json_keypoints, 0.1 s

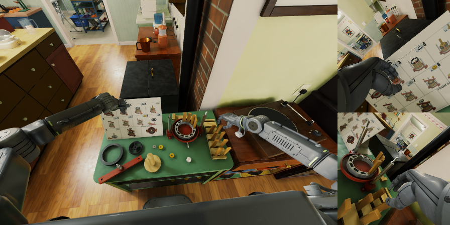R 482 -356 187, 14 7 -99, 89 42 16, 24, tips 13 21 104, 20 57 105, 5 57 105, -8 34 56, -17 33 50. L 612 208 227, 1 -5 -100, -100 -6 -1, 20, tips 12 -23 105, 20 -55 106, 5 -56 105, -8 -33 56, -18 -33 50. Base. Head -6 52. Camera 129 -9 788, 62 -6 -78, -10 -99 0
{"right": {"points": [464.3, -364.5, 305.5, 462.0, -365.6, 183.6, 501.1, -347.2, 190.6], "thumb": [12.8, 20.9, 104.3], "index": [19.9, 57.4, 105.5], "middle": [4.9, 57.2, 105.1], "ring": [-8.1, 33.6, 55.6], "little": [-17.3, 32.8, 50.1]}, "left": {"points": [610.7, 213.6, 347.1, 592.2, 206.3, 227.1, 632.2, 208.8, 227.5], "thumb": [12.5, -22.9, 104.5], "index": [19.8, -55.2, 105.7], "middle": [5.1, -55.8, 105.3], "ring": [-8.5, -33.4, 55.7], "little": [-17.7, -33.1, 49.8]}, "base": [0.0, 0.0, 0.000], "head": [-0.101, 0.900]}

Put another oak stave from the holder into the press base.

{"right": {"points": [482.6, -369.5, 291.9, 472.8, -372.9, 170.3, 515.3, -362.7, 174.6], "thumb": [12.7, 21.5, 104.6], "index": [19.9, 56.7, 105.5], "middle": [4.9, 57.4, 105.1], "ring": [-8.1, 33.6, 55.7], "little": [-17.1, 32.8, 50.2]}, "left": {"points": [610.7, 213.8, 347.1, 592.0, 206.5, 227.0, 632.2, 209.0, 227.4], "thumb": [12.6, -23.0, 104.5], "index": [19.5, -54.5, 105.7], "middle": [5.1, -55.7, 105.4], "little": [-17.4, -33.1, 50.0]}}
